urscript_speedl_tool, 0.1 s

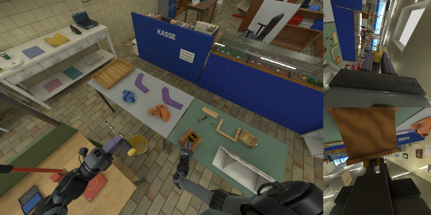R 220 924 218, 35 26 90, -93 0 36, 17. L -176 451 124, 64 -7 76, -4 -100 -5, 27. Base. Camera 1056, 0 85 53, 100 0 0

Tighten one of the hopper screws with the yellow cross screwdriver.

speedl(in_tool([-0.043, -0.001, -0.062, 0.00, 0.00, 0.00]), a=5) # right
rq_move(209) # right
speedl(in_tool([-0.033, -0.189, 0.135, 0.49, 0.07, 0.12]), a=5) # left
rq_move(255) # left
set_base([0.000, 0.000, 0.00])
